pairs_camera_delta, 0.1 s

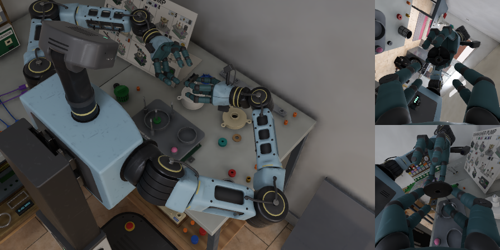R 17 -115 1253, -87 -22 44, 49 -29 82, 47, tips 19 -31 131, 19 33 131, -19 21 129, -19 -21 129. L -28 -161 1245, 56 77 -32, 49 -62 -62, 62, tips 19 39 131, 19 -39 131, -19 -39 131, -19 39 131. Base. Camera 1230, 0 -59 -81

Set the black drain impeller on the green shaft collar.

R: position x=+0 y=+0 z=+0 rotation rx=-0.1 ry=+0.1 rz=+0.1 grip=-15 thumb thumb_x=+0 thumb_y=+6 thumb_z=-1 index index_x=+0 index_y=-10 index_z=-2 middle middle_x=+0 middle_y=+2 middle_z=+0 ring ring_x=+0 ring_y=-1 ring_z=+0 | L: position x=+0 y=+0 z=+0 grip=+1 thumb thumb_x=+0 thumb_y=+0 thumb_z=+0 index index_x=+0 index_y=+0 index_z=+0 middle middle_x=+0 middle_y=+0 middle_z=+0 ring ring_x=+0 ring_y=+1 ring_z=+0 | base forward=+0 left=+0 turn_left=+0.0
